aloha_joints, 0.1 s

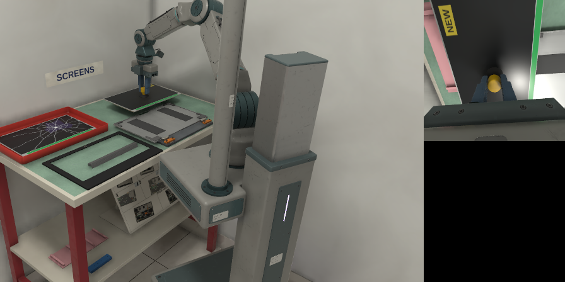R joints 10 46 27 80 -22 58 87, 662 65 74, 1 1 -100, -91 -41 -2, 24. Torso joints 458. Base. Camera -849 686 669, 75 -49 -45, -51 -86 8
[0.182, 0.805, 0.469, 1.397, -0.381, 1.013, 1.512, 0.21, 0.458, 0.000, 0.000, 0.000]

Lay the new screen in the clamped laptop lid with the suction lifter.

[0.201, 0.679, 0.472, 1.635, -0.356, 0.905, 1.554, 0.12, 0.458, 0.000, 0.000, 0.000]
